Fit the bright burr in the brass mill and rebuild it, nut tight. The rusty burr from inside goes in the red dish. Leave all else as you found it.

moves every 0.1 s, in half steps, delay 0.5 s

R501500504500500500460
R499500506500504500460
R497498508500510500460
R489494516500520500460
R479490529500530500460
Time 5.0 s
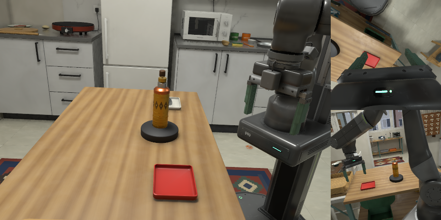C523 R565568383500600500558500419110e611463452

R470488541500536500476
R462488550498538500500
R455490559500538500500
R447490566500538500500
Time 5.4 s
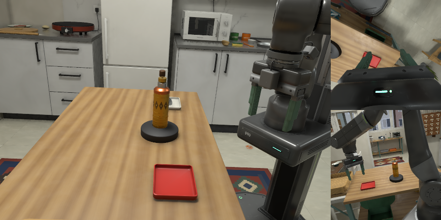C523 R563567384500600500552500414064e611463453

R442490571500538502500
R439490576500538502500
R436490582500538500500
R432492585502538500500
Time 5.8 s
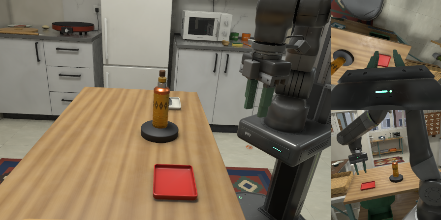C523 R557565392500600500530500405040e611462457

R429492589502536500500
R429494589500534500500
R431494589500534500500
R431496589502532500500
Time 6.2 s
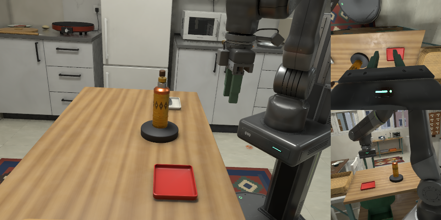C523 R544562407500600500502500400040e609462462

R429496589502532502500
R427498588502532502500
R429498589500530500500
R431500587500528500500
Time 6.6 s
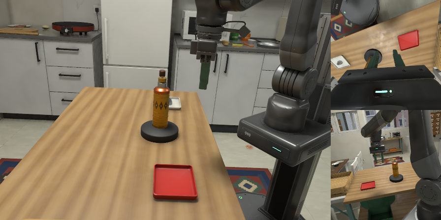C523 R528560428501600499472500404040e604462466

R444500573502522500500
R461500550502516502500
R479500529
R491500515500504500500
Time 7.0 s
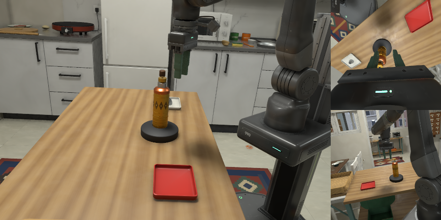C523 R512559446500600500451500413040e596464468

hold
R499502504
R499502504
hold
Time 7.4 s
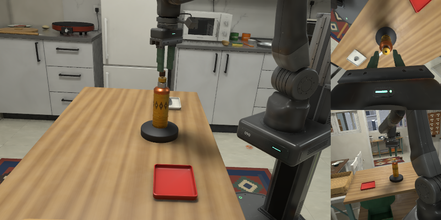C523 R504559457500600500440500420040e590465469

hold
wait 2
R501502504
R501502506
R501502506
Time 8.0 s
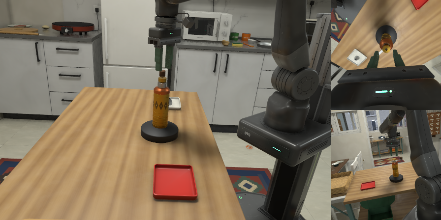C523 R503559458500600500440500420040e589465469

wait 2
R502504502500520500500
R502504502500544500500
R499506504500568500500
R499508504500586500500
R499508504500594500500
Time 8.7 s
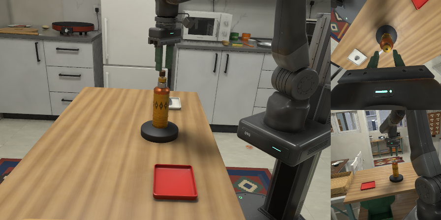C523 R503559458500600500440500420040e589465469

R500508502500596500500
R500508502500598500500
R500508502500598502500
R501506504500596502500
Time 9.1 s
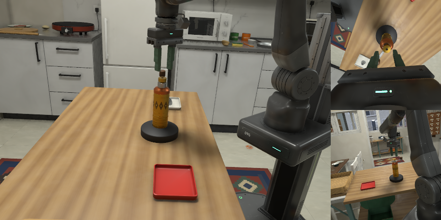C523 R503560458500600500419500441040e589465469

R501506504500592500500
R500506502500578500500
R500506502500558500500
R502504502500534500500
